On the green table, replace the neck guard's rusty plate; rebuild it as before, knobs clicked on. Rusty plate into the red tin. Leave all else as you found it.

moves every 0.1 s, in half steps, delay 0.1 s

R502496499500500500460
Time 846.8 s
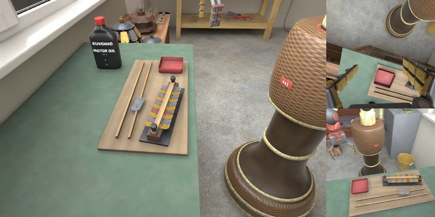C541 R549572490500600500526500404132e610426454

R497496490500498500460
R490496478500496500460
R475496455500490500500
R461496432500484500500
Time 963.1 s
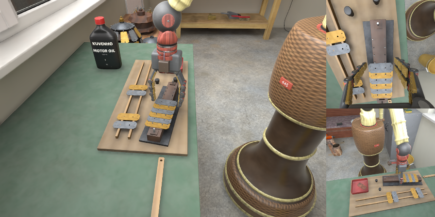C541 R500610395499600494597500476089e569461411

R501488502
R500470506
R487460520500498500500
R469466540502496499500
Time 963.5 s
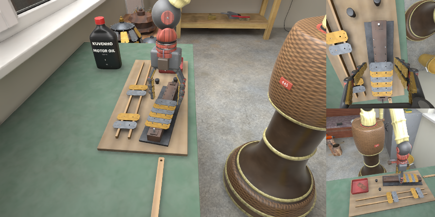C541 R500607396498600494597500476089e570460411

R451478561504492499500
R436490578504490499500
R429496588504490499500
R427498591504490501500
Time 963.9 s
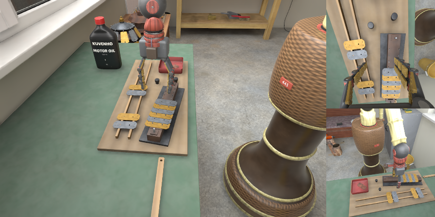C541 R489604408500600496598500482089e567462416

R432498585504490501500
R440500577504492501500
R451510561504494501500
R465528545504494501500
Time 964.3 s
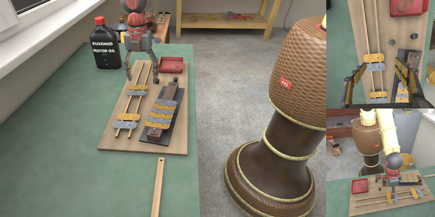C541 R475604425501600499599499488089e560471425

R480540526
R492534510
R500518500
R504506499
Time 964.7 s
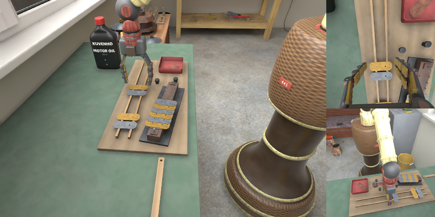C541 R470611430501600500600499490089e556480428

hold
hold
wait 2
R503496497
R503494495
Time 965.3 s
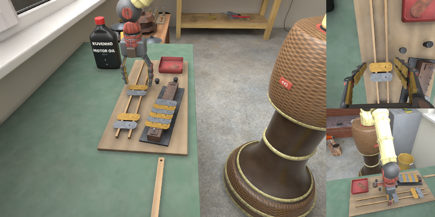C541 R470612430500600500600500490089e556481428

hold
hold
R504496499
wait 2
R504506499
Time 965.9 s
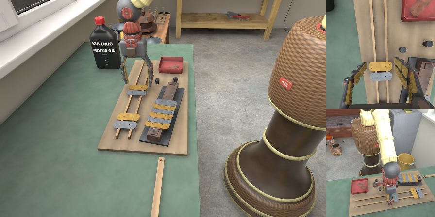C541 R470612429500600500600500490089e556480428

R503514497500500500486
R503516497
R499508498
R502502499
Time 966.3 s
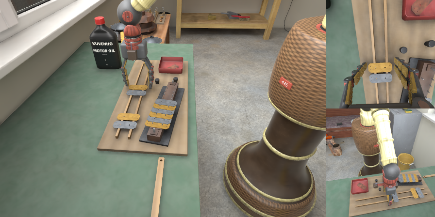C541 R471615429501600500600499490089e555483427

hold
hold
R502496499
hold
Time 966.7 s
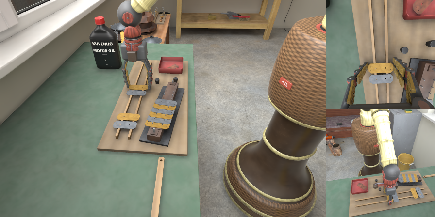C541 R471616429500600500600500490080e555483427

hold
hold
R505480496
R511462493
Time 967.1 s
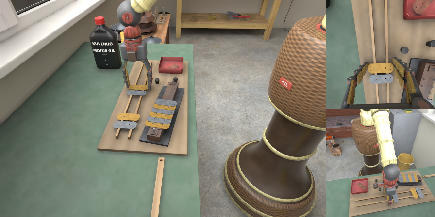C541 R470616429500600500600500490079e555483428

R523440479499502502500
R543434461498506501500
R561446444498508501500
R573470432496510499500
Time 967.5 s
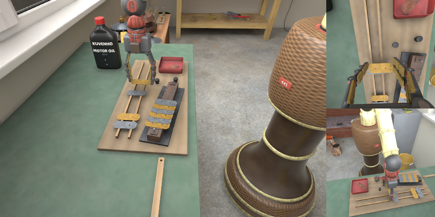C541 R476605424499600499599501487079e560473426

R580490428495510497500
R578496429496510499500
R575496432496510499500
R566496440496508499500
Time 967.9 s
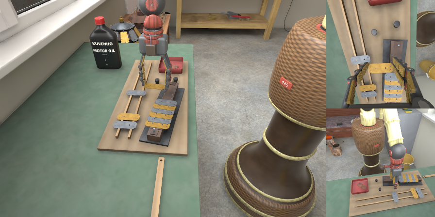C541 R491603410498600497598501480079e567461419

R552496455496506499500
R537500469496504499500
R520506484
R509516493
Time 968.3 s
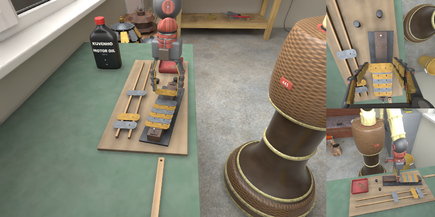C541 R501603401498600495597500476079e572456414

R502518499
R502514501
R502506501
hold
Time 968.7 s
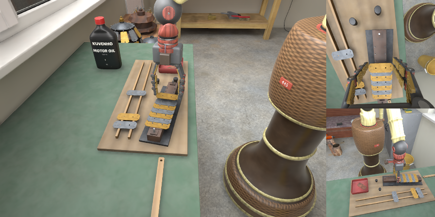C541 R501607401499600494597500476079e571458414

hold
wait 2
R501496502
R501496504
hold
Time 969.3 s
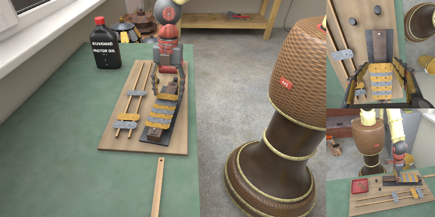C541 R501607401499600494597500476079e571459414

hold
hold
R502498499497500503500
R504500499493500504500
R504504501
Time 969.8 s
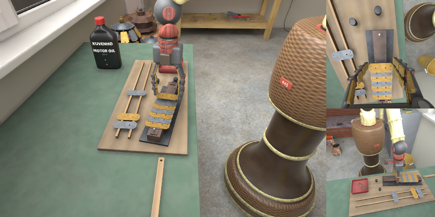C541 R501607401498600494597500476079e571458414

R502506501496500501500
R500508500
R500508500
hold
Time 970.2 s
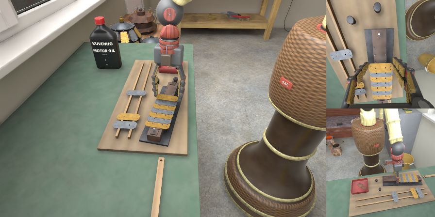C541 R501609401497599490597501476079e571459415

hold
hold
hold
R502498501500500500510
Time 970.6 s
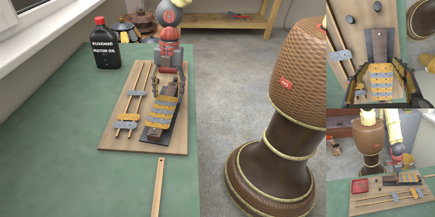C541 R501610401497599490597501476079e570460415

hold
hold
hold
hold
hold
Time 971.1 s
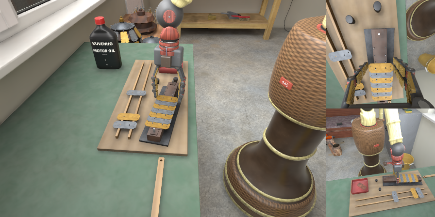C541 R501610401497600490597501476083e570460415

hold
hold
R502494499
R500482500
R497468503
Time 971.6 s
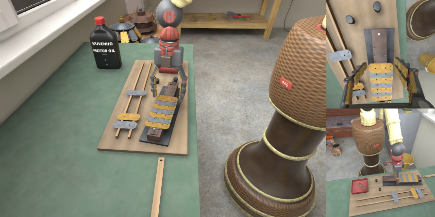C541 R501610401497600490597501476089e570460415

R481462514502496499500
R465468524504494499500
R438480538506492498500
R423492546508490498500
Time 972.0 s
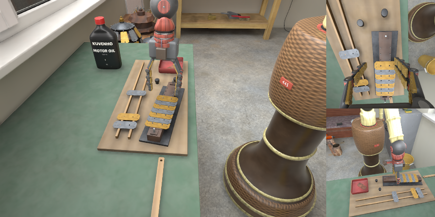C541 R496603404498600492598501479089e571458416

R413498553508488498500
R415498553508488500500
R424502548506490500500
R438508540506492500500
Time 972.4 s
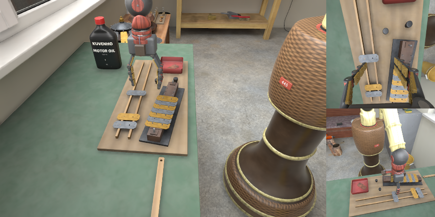C541 R478604414500600497599500487089e563468420

R458524528504494501500
R471536516
R488536508502498501500
R497524503
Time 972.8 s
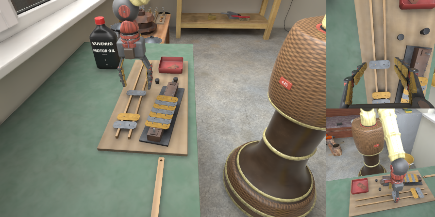C541 R470610419501600499600499491089e557479422

R502510499
hold
hold
hold
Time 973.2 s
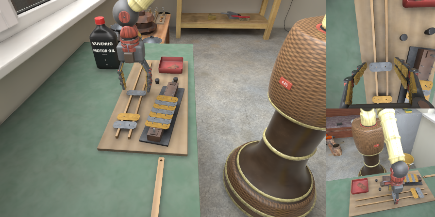C541 R469612420501600500600499491089e555482422

hold
R503496497
R503496497
hold
hold
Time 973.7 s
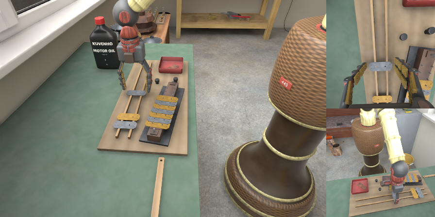C541 R469612419500600500600500491089e556482422

R502506499
R502514499501500502486
R504516499
R504508499
hold
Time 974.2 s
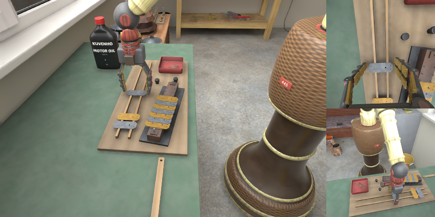C541 R469615419500600500600500491089e555483422

R502498499
hold
hold
R506480498
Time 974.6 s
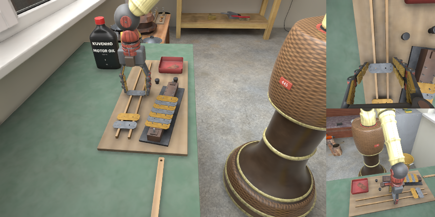C541 R469615419500600500600500491080e555484422

R513460496500502500500
R534438487498504501500
R560432477496508499500
R586448466496512499500
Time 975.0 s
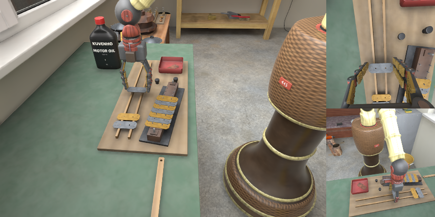C541 R472610418499600500599501490079e558477422

R599472460496512499500
R603492459496512499500
R594496464494512500500
R575498471496510499500
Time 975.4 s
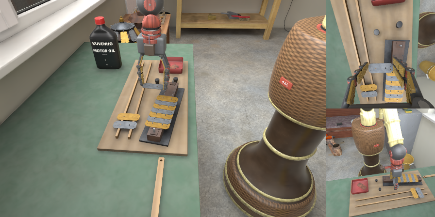C541 R490603411498600497598501482079e568461419

R556500478496508499500
R532506489
R515514496
R506518500499500498500
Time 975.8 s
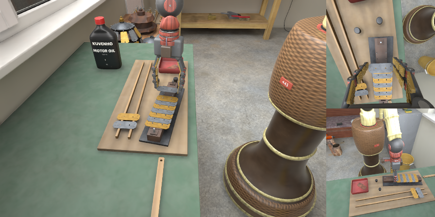C541 R502604407498600494597501476079e573455417

R502516501
R502508501
hold
hold
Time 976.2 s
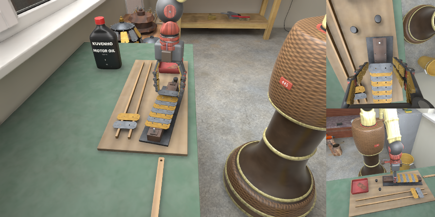C541 R503607406499600494597500476079e572458417

hold
hold
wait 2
R501496502
hold
